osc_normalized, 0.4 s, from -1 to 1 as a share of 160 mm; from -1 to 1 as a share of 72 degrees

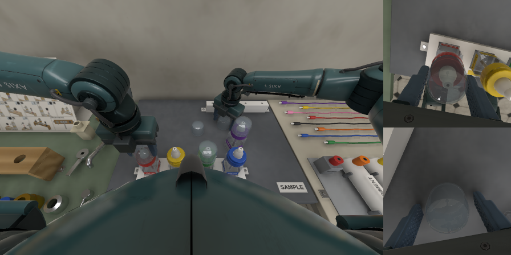R 493 -141 21, 0 1 -100, -71 -71 0, 75. L 282 133 150, 1 0 -100, -1 -100 0, 53. Base. Head 0 52. Camera 104 0 482, 62 0 -79, 0 -100 0

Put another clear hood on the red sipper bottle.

[0.000, 0.000, 0.000, 0.000, 0.000, 0.000, -0.36, 0.001, -0.002, -0.031, 0.000, 0.000, 0.000, 0.08, 0.000, 0.000, 0.000, 0.000, 0.000]
